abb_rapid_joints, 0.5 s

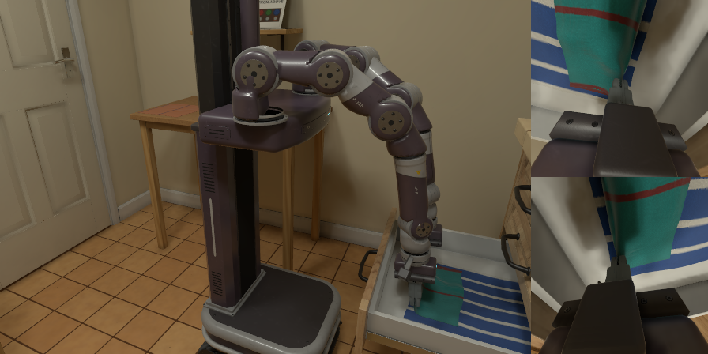R joints -14 91 23 55 -23 5 -53, 461 -100 496, 13 0 -99, 99 -1 13, 2. L joints -16 94 18 54 -16 7 -60, 470 82 495, 13 0 -99, -99 2 -13, 2. Torso joints 649. Base. Camera 443 -952 1167, -40 83 -38, 90 43 -2
T_ROB_R: MoveAbsJ [-13.5,90.5,23.0,54.6,-22.6,4.9,-53.4], vmax, fine, tool0;
T_ROB_R: g_MoveTo 2.0;
T_ROB_L: MoveAbsJ [-15.6,93.6,18.0,54.2,-15.9,6.8,-59.8], vmax, fine, tool0;
T_ROB_L: g_MoveTo 1.9;
Set_torso [649.1];
Set_base [0.0,0.0,0.0];

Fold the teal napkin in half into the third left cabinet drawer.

T_ROB_R: MoveAbsJ [-13.7,90.8,23.0,55.1,-22.3,4.7,-53.6], vmax, fine, tool0;
T_ROB_R: g_MoveTo 0.0;
T_ROB_L: MoveAbsJ [-15.8,93.1,19.7,53.9,-17.8,6.1,-57.6], vmax, fine, tool0;
T_ROB_L: g_MoveTo 0.0;
